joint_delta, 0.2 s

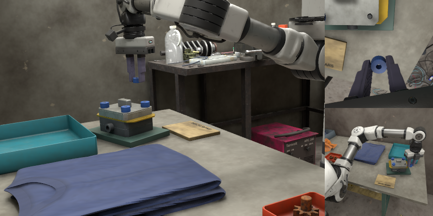R joints -30 111 82 98 68 94 -124, 702 -189 146, 1 -1 -100, 81 -59 1, 24. Torso joints 583. Base. Camera 696 1056 328, -5 -97 -22, -100 6 -6

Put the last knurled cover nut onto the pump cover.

R473520524483486482320476 B500500500
